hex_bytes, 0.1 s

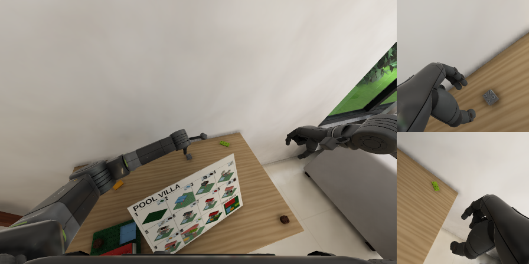R 369 418 298, -1 100 0, -26 0 97, 32, tips 15 15 125, 15 79 126, 6 44 75, -10 40 66, -22 39 59. L -81 601 438, 1 100 -1, 23 -1 -97, 48, tips 15 -15 125, 23 -78 125, 6 -78 126, -10 -41 66, -21 -39 60. Base. Head 0 47. Camera 728, 0 73 68, 100 0 0

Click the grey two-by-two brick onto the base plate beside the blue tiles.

800800800800800800ABE8008008008008008008008008008008008008008008008517E48B07F780076E802800800800800800800800800800800800800800800800800800800800800
